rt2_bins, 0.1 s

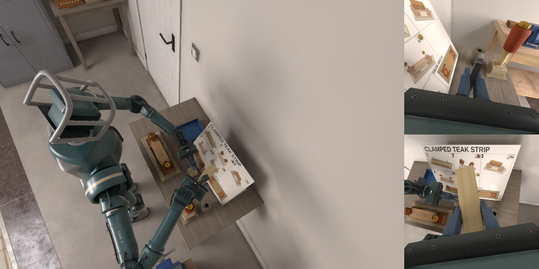R 397 -353 1170, 57 23 -79, 37 -93 0, 36. L 457 -221 955, 0 -94 -35, -100 0 -1, 8. Base. Camera 172 -546 2189, 31 35 -88, 86 -50 10

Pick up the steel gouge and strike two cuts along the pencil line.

0 128 128 128 128 128 128 255 128 128 133 128 128 128 254 128 128 128
